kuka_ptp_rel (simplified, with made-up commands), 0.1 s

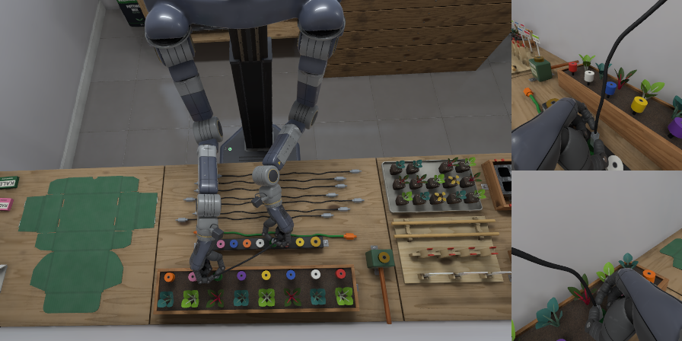R joints -19 35 14 67 -26 -46 80, 710 -120 127, 58 43 -69, 61 -79 1, 0, tips 21 35 106, 20 54 106, 7 45 64, -10 43 56, -22 42 51. L joints -20 18 -9 80 -39 -59 112, 598 60 66, 59 -37 -72, -53 -85 0, 8, tips 18 -31 106, 18 -63 108, 6 -43 68, -10 -41 59, -22 -41 54. Torso joints 659. Base. Camera 761 57 1143, -37 -4 -93, 2 100 -5

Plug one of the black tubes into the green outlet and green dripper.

R: GRIP(0.2)
L: GRIP(7.4)
L: SET_ring({ring_x 0.1, ring_y 0.4, ring_z 2.6})
L: SET_little({little_x -0.2, little_y -0.5, little_z 0.9})
